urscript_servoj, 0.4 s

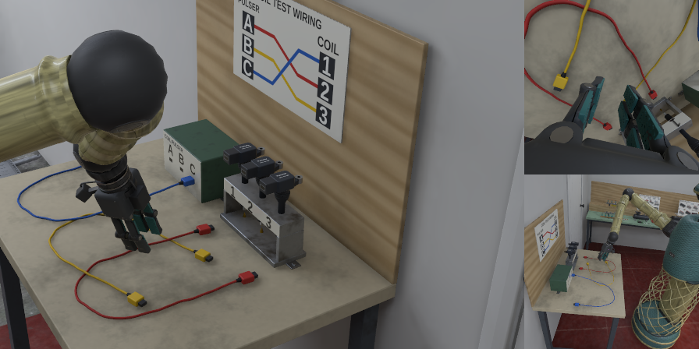R joints 130 52 27 124 -110 -48 152, 664 -328 97, 34 -6 -94, 92 21 32, 36. Torso joints 679. Camera -254 -1247 961, 71 50 -49, 58 -81 2
servoj([2.2734, 0.9070, 0.4712, 2.1708, -1.9159, -0.8392, 2.6506])
rq_move(173)
set_torso([0.679])

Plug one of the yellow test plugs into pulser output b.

servoj([2.2977, 0.9690, 0.4280, 2.1346, -1.5356, -0.9252, 2.5214])
set_torso([0.678])
